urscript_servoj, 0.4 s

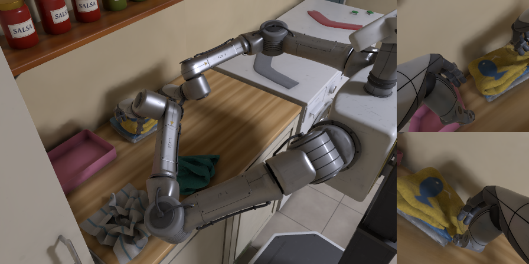R joints 91 17 -84 70 -140 68 -95, 738 128 79, 28 0 -96, 96 3 28, 28, tips 15 28 134, 25 72 135, 7 73 135, -11 73 131. L joints 38 57 -29 115 38 -73 45, 701 315 142, 21 -2 -98, -97 9 -21, 59, tips 12 -13 134, 25 -89 135, 6 -89 135, -11 -90 131. Torso joints 703. Base. Camera -80 836 915, 50 -55 -67, -75 -67 0
servoj([1.5937, 0.2901, -1.4586, 1.2289, -2.4400, 1.1791, -1.6500]) # right
rq_move(187) # right
set_thumb([0.015, 0.028, 0.134]) # right
set_index([0.025, 0.072, 0.135]) # right
set_middle([0.007, 0.073, 0.135]) # right
set_ring([-0.011, 0.073, 0.131]) # right
servoj([0.6605, 0.9883, -0.5005, 2.0067, 0.6671, -1.2752, 0.7797]) # left
rq_move(109) # left
set_thumb([0.012, -0.013, 0.134]) # left
set_index([0.025, -0.089, 0.135]) # left
set_middle([0.006, -0.089, 0.135]) # left
set_ring([-0.011, -0.090, 0.131]) # left
set_torso([0.703])
set_base([0.000, 0.000, 0.0000])

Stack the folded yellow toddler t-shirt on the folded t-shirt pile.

servoj([1.6096, 0.3443, -1.4425, 1.2768, -2.3777, 1.1544, -1.7155]) # right
rq_move(163) # right
set_thumb([0.014, 0.023, 0.134]) # right
set_index([0.025, 0.078, 0.135]) # right
set_middle([0.007, 0.078, 0.135]) # right
set_ring([-0.011, 0.079, 0.131]) # right
rq_move(108) # left
set_middle([0.007, -0.089, 0.135]) # left
set_base([0.000, 0.000, 0.0005])
